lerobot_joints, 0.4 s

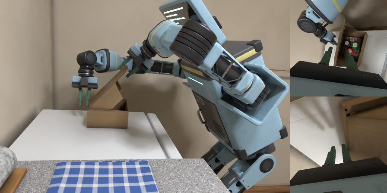R joints 122 10 -82 48 100 -84 129, 671 -49 925, 1 34 -94, -100 3 -1, 20. L joints 149 24 -90 117 75 -70 2, 496 -23 1091, 63 -36 -69, -74 2 -68, 40. Torso joints 350. Base. Camera 576 923 1225, -18 -95 -25, -98 16 9
{"right_j1.pos": 121.5, "right_j2.pos": 10.1, "right_j3.pos": -81.9, "right_j4.pos": 47.7, "right_j5.pos": 100.1, "right_j6.pos": -83.6, "right_j7.pos": 128.8, "right_grip.pos": 18, "left_j1.pos": 148.8, "left_j2.pos": 24.2, "left_j3.pos": -90.1, "left_j4.pos": 117.1, "left_j5.pos": 74.5, "left_j6.pos": -69.5, "left_j7.pos": 1.7, "left_grip.pos": 36, "t1.pos": 350.3, "forward.pos": 0.0, "left.pos": 0.0, "turn_left.pos": 0.0}

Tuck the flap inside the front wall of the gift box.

{"right_j1.pos": 121.5, "right_j2.pos": 10.1, "right_j3.pos": -81.8, "right_j4.pos": 47.7, "right_j5.pos": 100.1, "right_j6.pos": -83.6, "right_j7.pos": 128.8, "right_grip.pos": 18, "left_j1.pos": 148.4, "left_j2.pos": 24.0, "left_j3.pos": -90.4, "left_j4.pos": 116.9, "left_j5.pos": 73.8, "left_j6.pos": -69.3, "left_j7.pos": 1.7, "left_grip.pos": 0, "t1.pos": 350.4, "forward.pos": 0.0, "left.pos": 0.0, "turn_left.pos": 0.0}
